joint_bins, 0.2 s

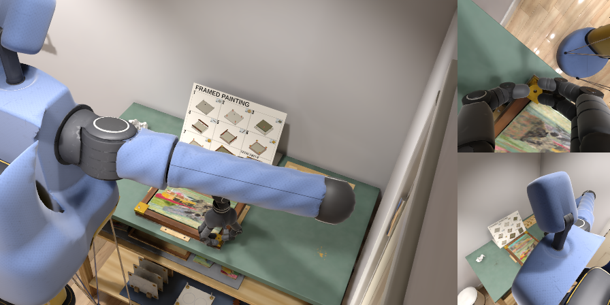R joints 71 75 -115 131 -58 -31 13, 375 -420 47, 0 0 -100, -58 81 0, 13, tips 0 -18 158, 15 16 160, -15 18 160. Torso joints 928. Base. Camera -646 -862 1571, 66 28 -70, 43 -90 5

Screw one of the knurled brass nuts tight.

127 128 129 128 128 129 201 0 128 128 128 128 128 128 128 128 128 129 128 128 128
